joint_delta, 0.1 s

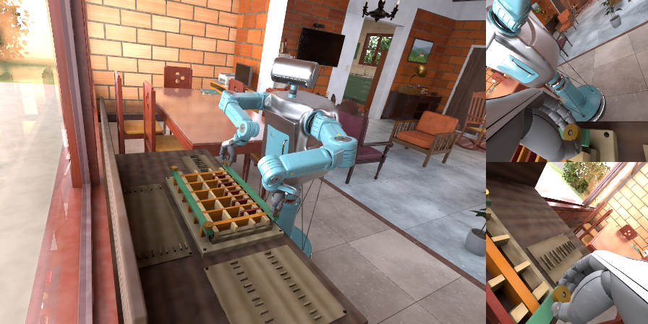R joints 107 -14 -102 77 90 -115 168, 447 35 71, 0 0 -100, 19 -98 0, 24, tips 15 27 124, 24 66 125, 7 66 125. L joints 106 63 -102 68 121 -108 -132, 449 447 72, 0 0 -100, 76 65 0, 24, tips 14 -28 124, 24 -66 126, 7 -67 126. Torso joints 205. Base. Camera 972 1068 586, -47 -79 -40, -88 46 13

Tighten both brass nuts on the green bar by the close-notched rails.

R506509497530482510469502t500498500i500501500m500501500 L495512508502516518537502t500502500i500499500m500499500 B500500500
